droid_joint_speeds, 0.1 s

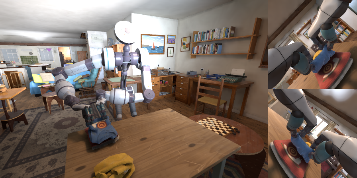R joints -10 73 4 115 24 8 24, 596 -409 870, 62 19 -76, 58 54 61, 1, tips 27 50 152, 32 74 155, 6 69 154. L joints 66 -6 -90 98 -36 -104 69, 563 -305 872, 63 19 -75, -78 15 -61, 1, tips 20 -49 152, 25 -72 154, 6 -70 154. Torso joints 472. Base. Camera 1388 -336 1308, -92 30 -27, 31 95 -2

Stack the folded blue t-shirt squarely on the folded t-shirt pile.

[-0.13, -0.10, 0.07, -0.01, -0.07, 0.07, -0.08, 1.00, 0.000, 0.000, 0.000, 0.000, 0.000, 0.000, 0.000, 0.000, 0.000, -0.19, -0.03, 0.02, -0.07, -0.23, 0.07, -0.05, 1.00, 0.000, 0.000, 0.000, 0.000, 0.000, 0.000, 0.000, 0.000, 0.000, 0.003, 0.000, 0.000, 0.00]
